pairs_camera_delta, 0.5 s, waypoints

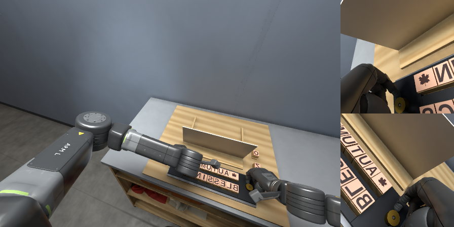R 318 291 549, 0 74 67, 2 -67 74, 15, tips 15 26 124, 16 68 125, 7 44 67, -10 40 58, -22 39 53. L 34 221 625, -20 73 65, -1 67 -75, 14, tips 16 -27 124, 15 -69 125, 6 -43 66, -10 -41 59, -22 -40 53. Base. Head 7 42. Camera 1489, 0 -74 -67

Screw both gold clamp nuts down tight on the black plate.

R: position x=-1 y=+0 z=+1 rotation rx=+0.3 ry=-22.5 rz=-20.0 grip=-2 thumb thumb_x=+0 thumb_y=+2 thumb_z=+0 index index_x=+0 index_y=+1 index_z=+1 middle middle_x=+0 middle_y=+0 middle_z=+8 ring ring_x=+0 ring_y=+0 ring_z=+8 little little_x=+1 little_y=+0 little_z=+6 | L: position x=+0 y=-1 z=+1 rotation rx=+0.2 ry=-22.3 rz=-19.9 grip=-3 thumb thumb_x=-1 thumb_y=-2 thumb_z=+0 index index_x=+0 index_y=+3 index_z=+0 middle middle_x=+0 middle_y=+0 middle_z=+8 ring ring_x=+0 ring_y=+1 ring_z=+7 little little_x=+0 little_y=+1 little_z=+6 | base forward=+0 left=+0 turn_left=+0.0
